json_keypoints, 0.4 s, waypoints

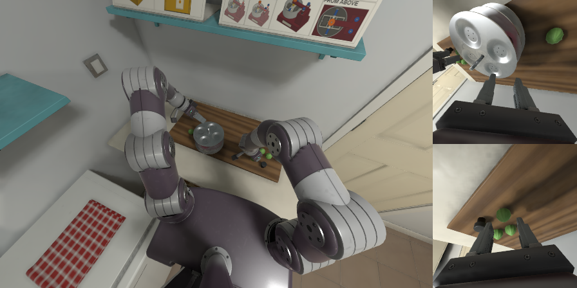R 428 -62 73, 33 -26 -91, 64 77 1, 50. L 502 267 179, 25 -52 -82, 62 74 -28, 40. Base. Head 18 57. Camera 9 23 770, 51 16 -84, 30 -95 0
{"right": {"points": [389.0, -30.6, 182.2, 405.5, -88.9, 72.9, 450.6, -35.0, 73.5]}, "left": {"points": [471.5, 328.7, 277.0, 520.0, 288.7, 170.5, 483.3, 244.8, 187.0]}, "base": [0.0, 0.0, 0.000], "head": [0.307, 1.000]}

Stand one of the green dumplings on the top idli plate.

{"right": {"points": [399.2, -40.4, 157.3, 419.4, -94.1, 47.8, 457.5, -48.6, 48.6]}, "left": {"points": [471.1, 328.0, 277.6, 520.2, 288.4, 171.2, 483.7, 244.2, 187.5]}, "base": [0.1, 0.0, 0.000]}
